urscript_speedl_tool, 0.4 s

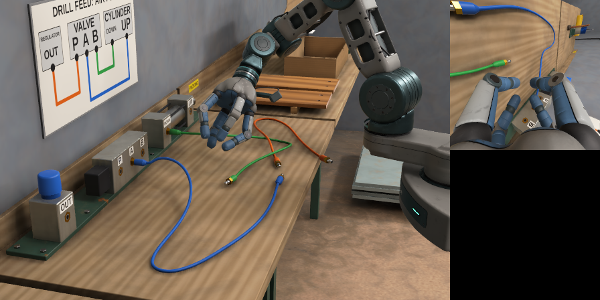R -22 488 1380, -39 62 -68, -83 -55 -2, 34, tips 0 -26 158, 26 0 157, 0 27 158, -26 0 157. Base. Camera 1445, 0 35 94, 100 1 0

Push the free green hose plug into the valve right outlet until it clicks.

speedl(in_tool([0.026, -0.055, 0.038, 0.06, 0.01, -0.05]), a=5)
rq_move(201)
set_thumb([0.000, 0.000, 0.000])
set_index([0.000, 0.000, 0.000])
set_middle([0.000, 0.000, 0.000])
set_ring([0.000, 0.000, 0.000])
set_base([0.000, 0.000, 0.000])
